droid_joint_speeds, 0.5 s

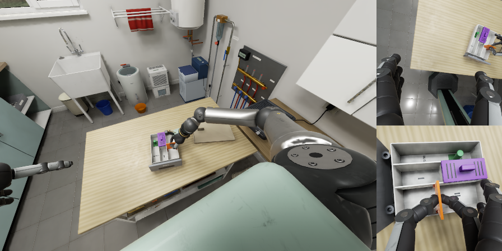R joints 49 49 -73 97 -45 -16 135, 552 -149 87, 30 42 -86, 93 -32 16, 0, tips 0 -8 144, 23 78 145, 0 6 146, -23 78 145. L joints -51 107 81 144 -84 11 -106, 416 274 425, 37 -12 -92, -1 -99 12, 126, tips 0 76 145, 23 -74 147, 0 -74 147, -23 -74 147. Torso joints 921. Base. Head -28 50. Camera 122 -36 783, 56 -31 -77, -47 -88 0

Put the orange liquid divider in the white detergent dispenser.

[-0.05, -0.05, -0.05, -0.12, 0.11, 0.02, -0.10, 1.00, 0.000, 0.000, 0.000, 0.000, 0.000, 0.000, 0.000, 0.000, 0.000, 0.000, 0.000, 0.000, 0.00, 0.00, 0.00, 0.00, 0.00, 0.00, 0.00, 0.00, 0.000, 0.000, 0.000, 0.000, 0.000, 0.000, 0.000, 0.000, 0.000, 0.000, 0.000, 0.000, 0.000, 0.000, 0.000, 0.000, 0.00, 0.00]
